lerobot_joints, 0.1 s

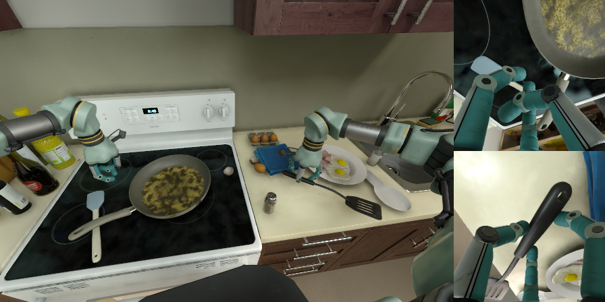R joints 87 65 -95 97 -121 101 -127, 462 -409 139, -5 3 -100, 62 -79 -6, 44, tips 0 -8 145, 33 24 147, -32 24 148. L joints 99 30 -110 68 -105 94 -91, 615 243 189, 0 0 -100, -13 -99 0, 21, tips 0 -28 102, 12 -7 147, -12 -7 147. Torso joints 465. Base. Head -15 40. Camera 109 -24 651, 74 -20 -65, -27 -96 0
{"right_j1.pos": 86.6, "right_j2.pos": 65.2, "right_j3.pos": -95.1, "right_j4.pos": 97.1, "right_j5.pos": -120.6, "right_j6.pos": 100.6, "right_j7.pos": -127.4, "right_grip.pos": 31, "right_thumb_x.pos": 0.0, "right_thumb_y.pos": -8.2, "right_thumb_z.pos": 145.3, "right_index_x.pos": 33.1, "right_index_y.pos": 24.4, "right_index_z.pos": 146.9, "right_middle_x.pos": -32.5, "right_middle_y.pos": 23.9, "right_middle_z.pos": 147.5, "left_j1.pos": 99.4, "left_j2.pos": 30.3, "left_j3.pos": -110.2, "left_j4.pos": 67.7, "left_j5.pos": -104.8, "left_j6.pos": 94.1, "left_j7.pos": -90.8, "left_grip.pos": 15, "left_thumb_x.pos": 0.0, "left_thumb_y.pos": -28.2, "left_thumb_z.pos": 102.1, "left_index_x.pos": 11.9, "left_index_y.pos": -7.1, "left_index_z.pos": 146.9, "left_middle_x.pos": -11.6, "left_middle_y.pos": -7.1, "left_middle_z.pos": 146.7, "t1.pos": 465.3, "forward.pos": 0.0, "left.pos": 0.0, "turn_left.pos": 0.0, "pan.pos": -15.5, "tilt.pos": 40.0}

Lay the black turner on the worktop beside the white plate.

{"right_j1.pos": 81.4, "right_j2.pos": 62.6, "right_j3.pos": -94.8, "right_j4.pos": 92.2, "right_j5.pos": -120.4, "right_j6.pos": 94.5, "right_j7.pos": -126.7, "right_grip.pos": 20, "right_thumb_x.pos": 0.0, "right_thumb_y.pos": 14.5, "right_thumb_z.pos": 130.9, "right_index_x.pos": 32.1, "right_index_y.pos": 7.8, "right_index_z.pos": 144.9, "right_middle_x.pos": -30.3, "right_middle_y.pos": 6.5, "right_middle_z.pos": 145.1, "left_j1.pos": 99.4, "left_j2.pos": 30.4, "left_j3.pos": -110.2, "left_j4.pos": 67.9, "left_j5.pos": -104.9, "left_j6.pos": 94.1, "left_j7.pos": -90.7, "left_grip.pos": 15, "left_thumb_x.pos": 0.0, "left_thumb_y.pos": -27.6, "left_thumb_z.pos": 101.3, "left_index_x.pos": 11.8, "left_index_y.pos": -6.9, "left_index_z.pos": 146.9, "left_middle_x.pos": -11.7, "left_middle_y.pos": -7.1, "left_middle_z.pos": 146.7, "t1.pos": 465.3, "forward.pos": 0.0, "left.pos": -0.2, "turn_left.pos": 0.0, "pan.pos": -15.5, "tilt.pos": 39.9}
